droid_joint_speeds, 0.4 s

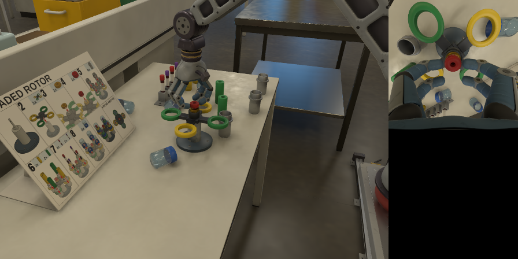R joints 17 39 87 0 54 -67, 891 -183 131, 1 0 -100, 65 76 1, 32, tips 18 -24 131, 18 24 130, -18 24 131, -18 -24 131. Torso joints 385. Base. Camera 598 687 601, 26 -81 -52, -95 -31 0

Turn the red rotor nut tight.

[-0.06, 0.00, 0.00, -0.02, 0.00, -1.86, 0.81, 0.000, 0.008, 0.000, 0.000, -0.001, 0.000, 0.000, -0.014, 0.000, 0.000, 0.015, 0.000, 0.000, 0.000, 0.000, 0.000]
